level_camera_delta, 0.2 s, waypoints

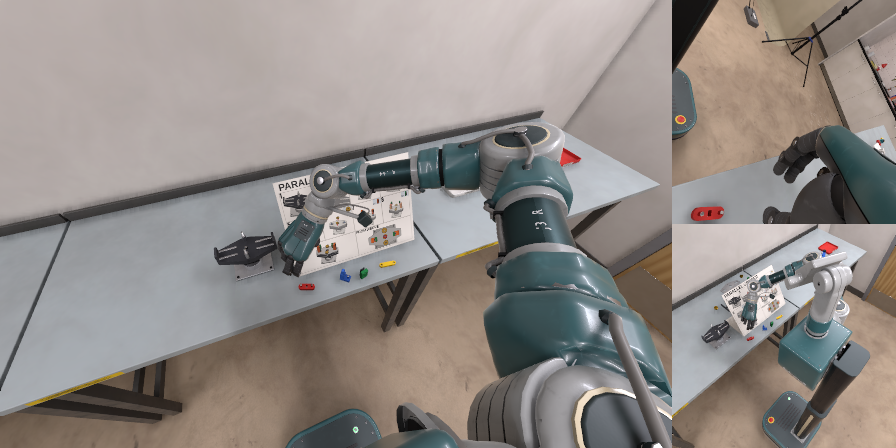R -89 541 334, -20 97 10, -48 -1 -88, 32, tips 15 23 124, 24 70 125, 7 70 125, -10 40 67, -21 39 60. Base. Camera 1515, 0 76 65, 100 0 0

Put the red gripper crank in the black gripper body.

R500545509499473497501t500500500i500500500m500500500r500500499l499500500 B500500500
